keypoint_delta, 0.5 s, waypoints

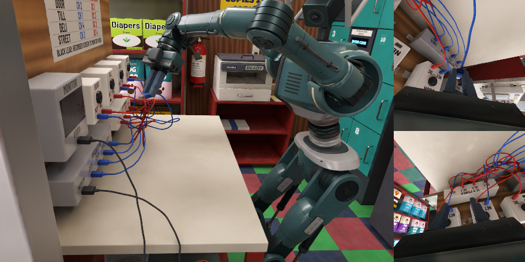R -135 208 1118, -57 82 -3, 5 -1 -100, 50. L -125 203 767, -35 83 -44, 79 0 -62, 14. Base. Camera 456, 1 38 92, 100 -4 0

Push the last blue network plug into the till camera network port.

R500500500 L465503510429500581474500578
